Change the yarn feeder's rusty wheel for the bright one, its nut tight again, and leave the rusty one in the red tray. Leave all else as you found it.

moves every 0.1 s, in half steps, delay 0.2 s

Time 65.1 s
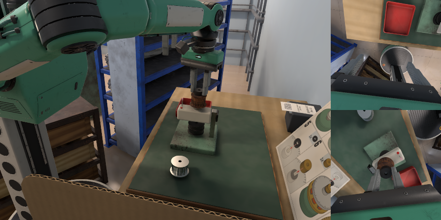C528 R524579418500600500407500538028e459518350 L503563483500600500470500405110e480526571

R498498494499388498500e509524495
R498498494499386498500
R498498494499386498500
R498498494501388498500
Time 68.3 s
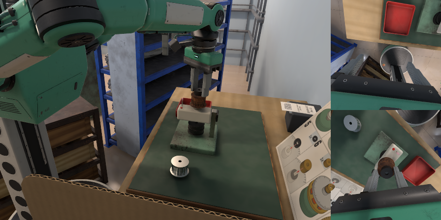C528 R524579418500600500461500592039e458513353 L503563483500600500470500405110e480526571

R496498499501616502500
R496498499501616502500
R498498499500616500500e490470528
R498498499500616500500
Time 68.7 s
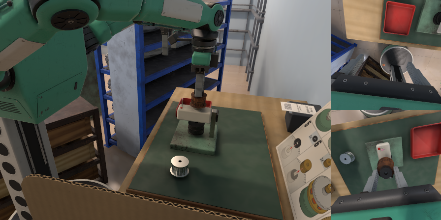C528 R524580418500600500542500591039e455506357 L503563483500600500470500405110e480526571

R498498499501616502500
R498498499501616502500
R498498499501616502500
R496498501500618500500e488468543
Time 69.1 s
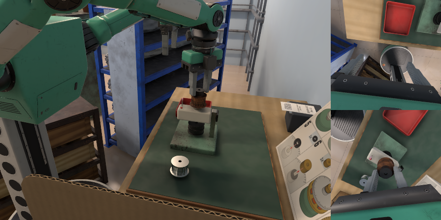C528 R524579418500600500595500530039e453499363 L503563483500600500470500405110e480526571

R496498501500610500500
R498498499500570500500
hold
R497500497501504502500
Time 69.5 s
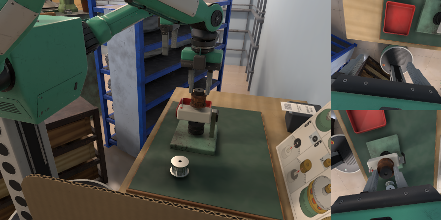C528 R524579418501600500592499460039e450493370 L503563483500600500470500405110e480526571

hold
hold
hold
hold
R498498499499494498461
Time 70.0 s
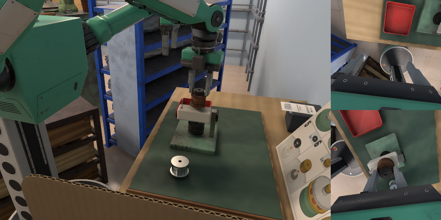C528 R524580418500600500591500458039e450493370 L503563483500600500470500405110e480526571

R498498499499480498500
R498496499500444500500
R497496497500410500500
R497496497501392498500
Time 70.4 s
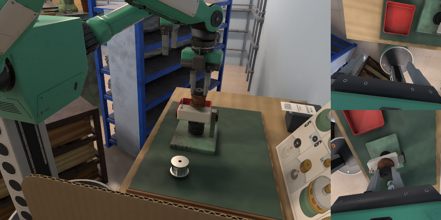C528 R524580418500600500597500475028e451495368 L503563483500600500470500405110e480526571

R499496496501388498500
R499496496499386498500
R499496496499386498500e516532476
R499496496501388498500
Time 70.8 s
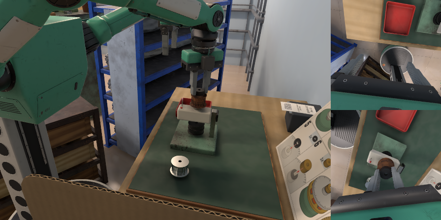C528 R524580418499600500586501552028e454502361 L503563483500600500470500405110e480526571

R499496496501388498500
R499496496501386498500
R501496496501386498500e511532482
R501496496501388498500
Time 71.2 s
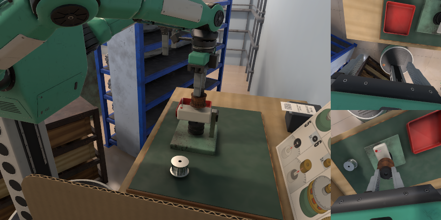C528 R524580418499600499522501598028e456508356 L503563483500600500470500405110e480526571

R501496496503388497500
R501496496503386497500
R501496496503386497500e509528487
R499496496501388498500
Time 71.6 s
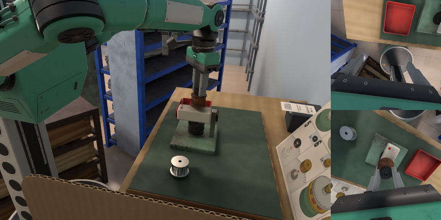C528 R524580418499600499444500583028e458514352 L503563483500600500470500405110e480526571

R499496496501388498500
R499496496501386498500
R499496496499386498500
R499496496499386498500e508520498
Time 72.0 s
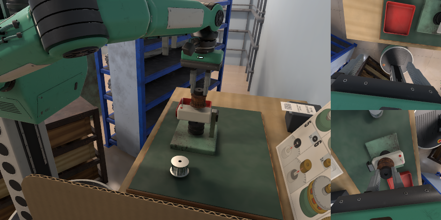C528 R524580418500600500401500517028e460520350 L503563483500600500470500405110e480526571

R499496496499388498500
R499496496499388498500
R498496494499386498500
R498496494501386498500
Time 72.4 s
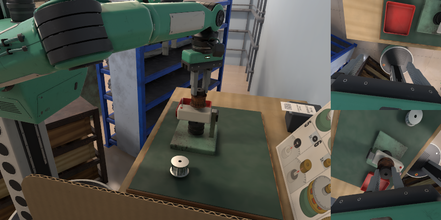C528 R524580419499600500420499440028e461524349 L503563483500600500470500405110e480526571

R498496494501386498500
R498496494501386498500e503516497
R498496494501394498500
R498496494501432498500
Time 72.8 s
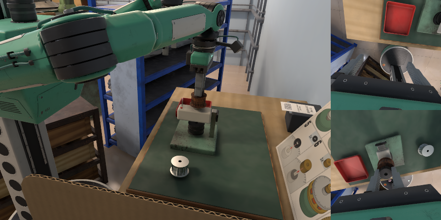C528 R524580419499600500489500401028e463529348 L503563483500600500470500404110e480526571

hold
R498496492501496498500
hold
hold
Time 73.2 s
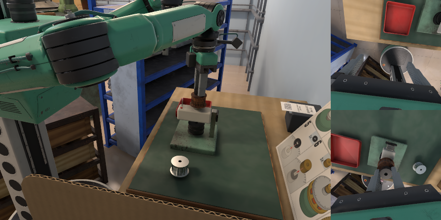C528 R524579419499600500519500402028e463530348 L503563483500600500470500405110e480526571

R498496492500508500511
R498496492500522500500
R497496497500558500500
R496498501500592500500
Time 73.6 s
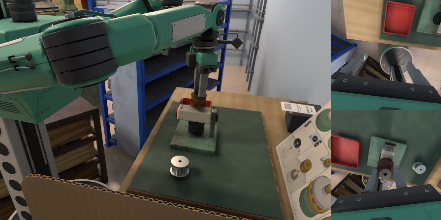C528 R524579418500600500513500401039e462529347 L503563482500600500470500405110e480526571

R499498502500612500500e496480507
R496498501500618500500
R496498501500618500500
R496498499500616500500
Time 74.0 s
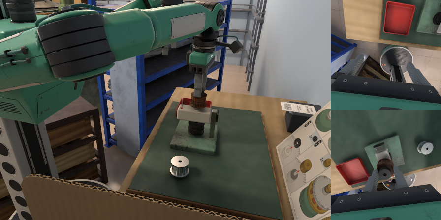C528 R524579418500600500443500418039e462526348 L503563483500600500470500405110e480526571

R498496499502616501500e496478507
R498498499502616501500
R498498501500616500500
R496498501500616500500
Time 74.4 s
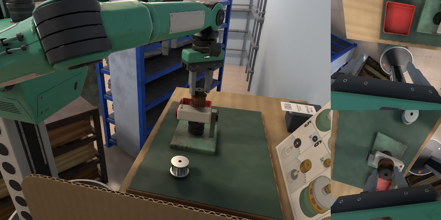C528 R524579418500600500401500487039e460521349 L503563483500600500470500405110e480526571

R496498499500618500500
R497496497501618502500e492472515
R498498499501616502500
R498496499500616500500
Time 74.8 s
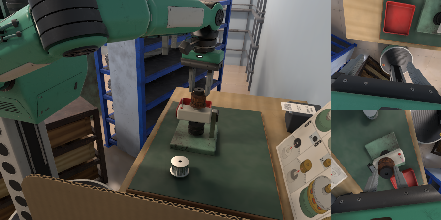C528 R524579418500600500424500565039e459516351 L503563483500600500470500405110e480526571

R496498501500616500500
R498498499500616500500
R498498499501616502500e492470523
R498498499501616502500
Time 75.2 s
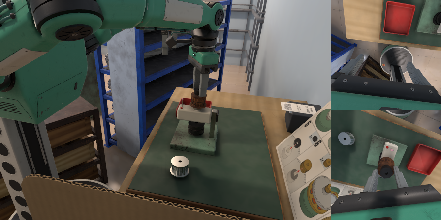C528 R524579418500600500496500600039e457510354 L503563483500600500470500405110e480526571

R496496501500616500500
R496498501500616500500
R496498499501618502500
R498498499501618502500
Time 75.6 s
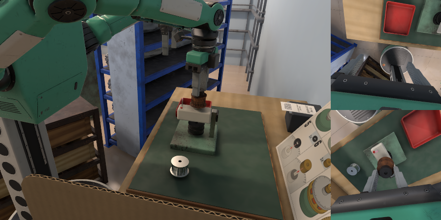C528 R524579418500600500571500570039e454503359 L503563483500600500470500405110e480526571

R498498501500616500500e488470537
R498496499500616500500
R496496499501616502500
R496498499501608502500
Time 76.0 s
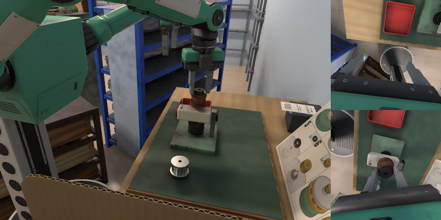C528 R524579418500600500600500493039e451496365 L503563483500600500470500405110e480526571

R498500499500570500500
R498498499500528500500
hold
hold
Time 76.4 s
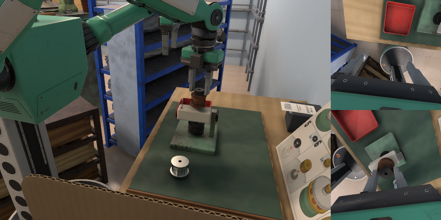C528 R524579418500600500583500444039e449493370 L503563483500600500470500405110e480526571

R498498499500492500461
R498498499500480500500
R498498499499444498500
R498498499499406498500
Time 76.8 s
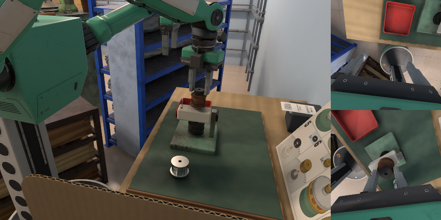C528 R524579418500600500586500449029e450493370 L503563483500600500470500405110e480526571

R497498497499386498500
R497498497501384498500e518532470
R499498496501384498500
R499498496501384498500
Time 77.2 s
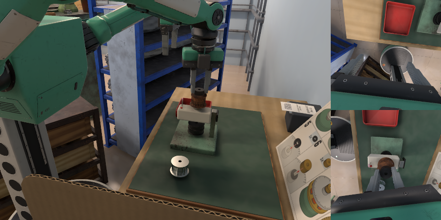C528 R524579418499600500598501520028e452499363 L503563483500600500470500405110e480526571

R499498496501384498500
R499498496501384496500
R499498496501384496500
R501498496501384498500e513534481
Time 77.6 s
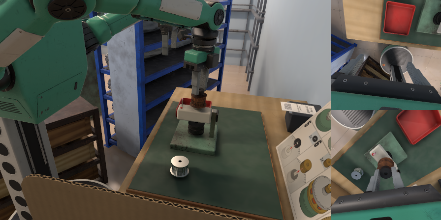C528 R524579418499600499551501586028e455506357 L503563483500600500470500405110e480526571

R501498496501384498500
R501498496501384498500
R501498496501384498500
R501498496501384498500e511530486
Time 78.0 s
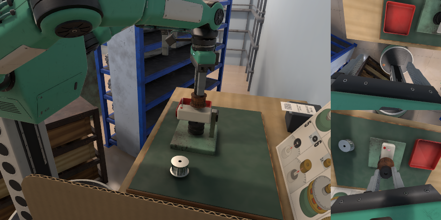C528 R524579418499600499470501596028e458512354 L503563483500600500470500405110e480526571

R499498496501384498500
R499498496502384499500
R499498496502382499500
R499498496501382498500e508526493
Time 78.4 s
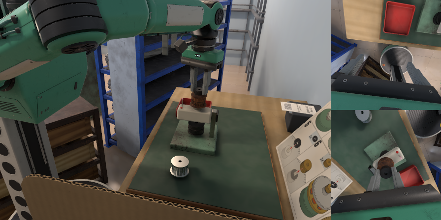C528 R524579418500600499409500542028e460518351 L503563483500600500470500405110e480526571

R499498496501384498500
R499498496499384498500
R499498496499384498500
R499498496499384498500e508522500
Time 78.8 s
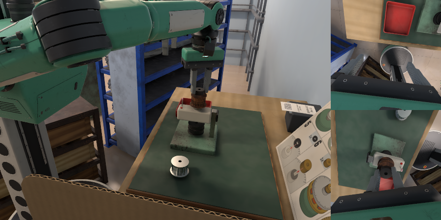C528 R524579418500600500408500461028e461523349 L503563483500600500470500405110e480526571

R498498494501384498500
R498498494501382498500
R498498494501382498500e506518498
R498498494499392498500
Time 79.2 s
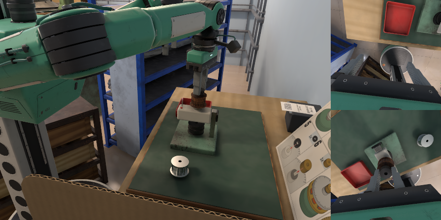C528 R524579419499600500467500406028e462528348 L503563483500600500470500404110e480526571

R498498494501430498500
hold
hold
R498498492499500498500
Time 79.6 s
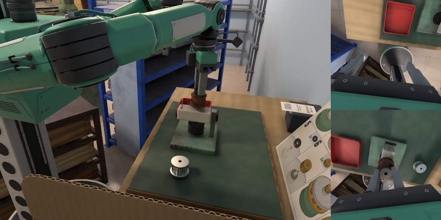C528 R524579419499600500519500402028e463530348 L503563483500600500470500405110e480526571

hold
hold
R498498492500508500511
R498498492500522500500
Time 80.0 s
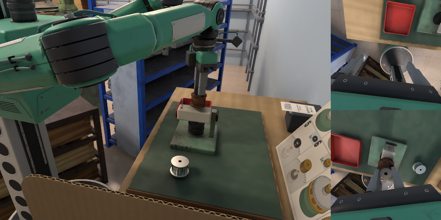C528 R524579419500600500519500402028e463530348 L503563483500600500470500405110e480526571

R496498495500558500500
R496498501500594500500
R497498503500614500500e499480511
R497498503501616502500
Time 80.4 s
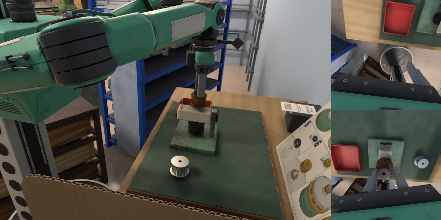C528 R524579418500600500481500402039e462528347 L503563482500600500470500405110e480526571

R498498499501616502500
R498498499500616500500
R498498499500616500500e494476508
R496498501500616500500
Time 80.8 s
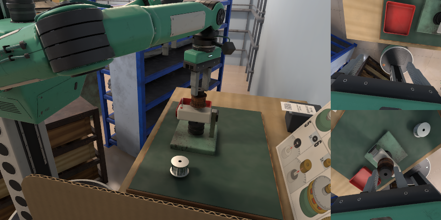C528 R525579418500600500415500448039e461524349 L503563483500600500470500405110e480526571

R496498499500618500500
R496498499500618500500
R498498499502616501500e495478510
R498498499502616501500
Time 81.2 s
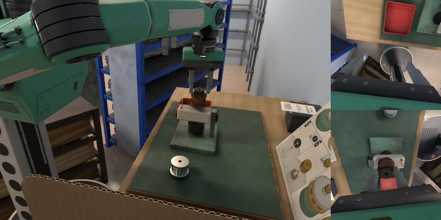C528 R524579418500600499404500529039e460519350 L503563483500600500470500405110e480526571

R498498499500616500500
R498498499498616501500
R498498501500616500500e493472519
R496498501501618502500
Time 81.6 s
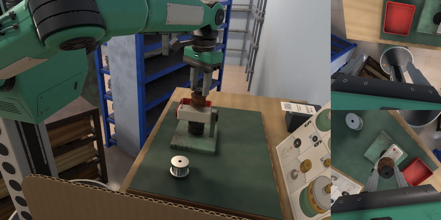C528 R524579418500600500456500590039e458514352 L503563483500600500470500405110e480526571

R496498499501618502500
R498498499500616500500
R498498499500616500500e489470524
R496498499500616500500
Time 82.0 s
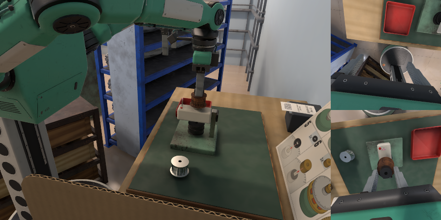C528 R524579418500600500538500593039e456507356 L503563483500600500470500405110e480526571

R498498499501616502500
R498498499501616502500
R498498499501616502500
R496498501500616500500e489468539
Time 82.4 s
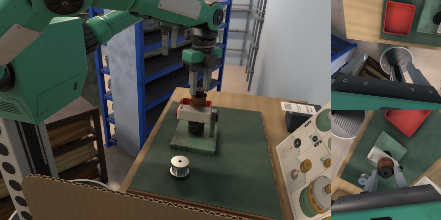C528 R524579418500600500594500534039e453501361 L503563483500600500470500405110e480526571

R496498501500616500500
R496498501500610500500
R498498499501570502500
R499498496501528502500
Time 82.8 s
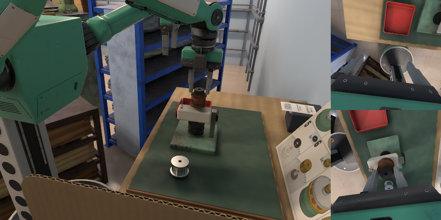C528 R524579418500600500589500455039e450494369 L503563483500600500470500405110e480526571

hold
hold
R496498499499492498460
R496498499499480498500
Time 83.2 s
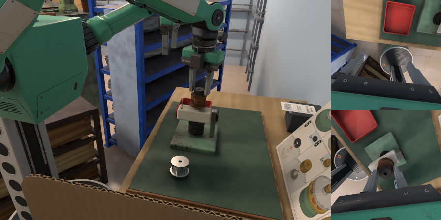C528 R525579418499600500583501444039e450493370 L503563483500600500470500405110e480526571

R496498499500444500500
R498498499500406500500
R498498499501386498500
R498498499501384498500
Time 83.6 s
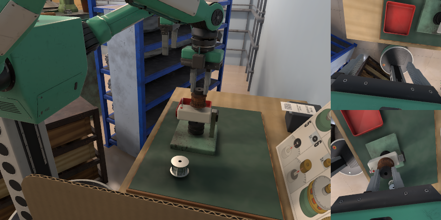C528 R524579418500600500598500478029e451496366 L503563483500600500470500405110e480526571

R497498497499384498500
R497498497499384498500e516532476
R497498497501384498500
R499498496501384498500
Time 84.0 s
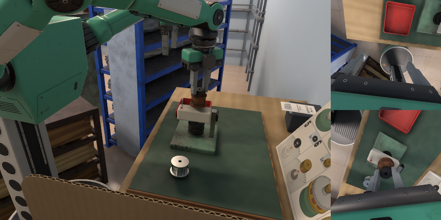C528 R524579418499600500582501558029e454503359 L503563483500600500470500405110e480526571

R499498496501382498500
R499498496501382498500
R499498496501384498500e510530484
R499498496501384498500
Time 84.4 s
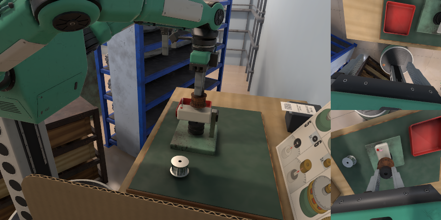C528 R524579418499600499511501599029e457510355 L503563483500600500470500405110e480526571

R499496496501384498500
R499496496501384498500
R497496497501384498500
R497496497502384499500e509530489
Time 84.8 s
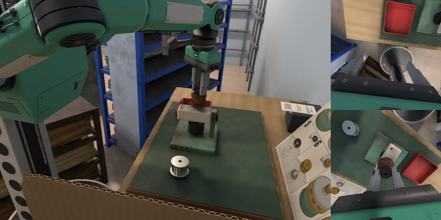C528 R524579418500600499434500575029e459516352 L503563483500600500470500405110e480526571

R497496497502382499500
R497496497501382498500
R497496497502384499500e507522496
R497498497500384500500
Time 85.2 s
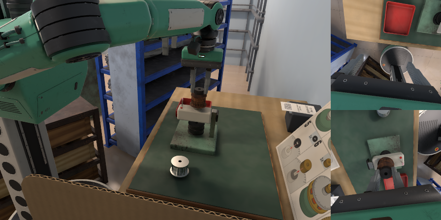C528 R524579418500600500400500501029e460521349 L503563483500600500470500405110e480526571

R496498495499384498500
R496498495499382498500
R496498495499382498500
R496498495501384498500e506518498
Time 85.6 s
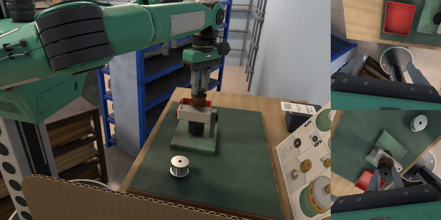C528 R524579419499600500432499427029e462526348 L503563483500600500470500405110e480526571

R496498495501384498500
R496498495501390498500
R496498495500428500500
R496498495500472500500
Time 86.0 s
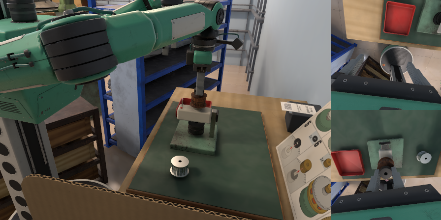C528 R524579419500600500507500400029e463530348 L503563483500600500470500405110e480526571

hold
hold
R496498493500508500510
R496498493500522500500
R496498495500558500500
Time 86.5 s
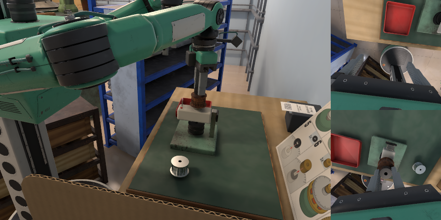C528 R524579419500600500519500402029e463530348 L503563483500600500470500405110e480526571

R496496501500592500500
R497498503501612502500e496480507
R496498501501616502500
R496498499500618500500
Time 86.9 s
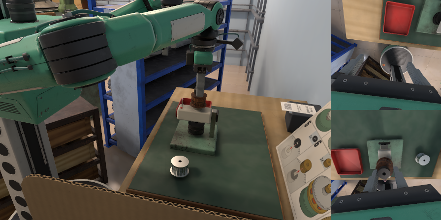C528 R524579418500600500472500404039e462528348 L503563482500600500470500405110e480526571

R496498499500618500500
R498498499500616500500
R498496501502616499500e494476508
R498498499500616500500
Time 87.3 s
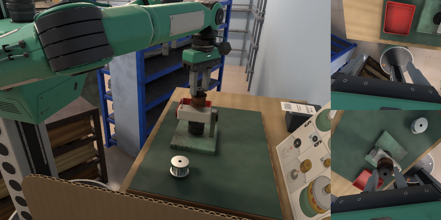C528 R524579418500600500410500457039e461523349 L503563483500600500470500405110e480526571

R496498499501616502500
R498498499501616502500
R498498499500618500500e493474512
R498498499500618500500
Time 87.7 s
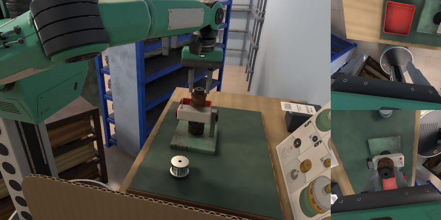C528 R524579418499600500407499537039e460518350 L503563483500600500470500405110e480526571

R496498501500616500500
R498498499500616500500
R498498499500616500500e491470517
R498498499500616500500
